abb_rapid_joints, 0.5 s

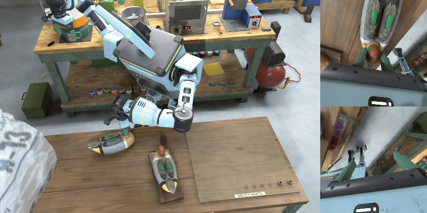R joints 36 130 29 98 -40 114 -153, 308 -392 444, 0 0 -100, 0 -100 0, 110. L joints 121 31 -87 107 94 -93 42, 467 107 112, 0 0 -100, -56 -83 0, 38. Torso joints 399. Base. Camera 1042 750 1221, -55 -39 -74, -56 83 -1
T_ROB_R: MoveAbsJ [35.9,129.8,29.2,97.9,-40.2,114.1,-153.0], vmax, fine, tool0;
T_ROB_R: g_MoveTo 110.0;
T_ROB_L: MoveAbsJ [120.6,31.0,-87.1,107.0,93.9,-93.5,42.5], vmax, fine, tool0;
T_ROB_L: g_MoveTo 37.8;
Set_torso [399.0];
Set_base [0.0,0.0,0.0];

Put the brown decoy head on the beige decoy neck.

T_ROB_L: MoveAbsJ [119.7,31.1,-87.5,107.3,93.0,-92.8,42.5], vmax, fine, tool0;
T_ROB_L: g_MoveTo 51.8;
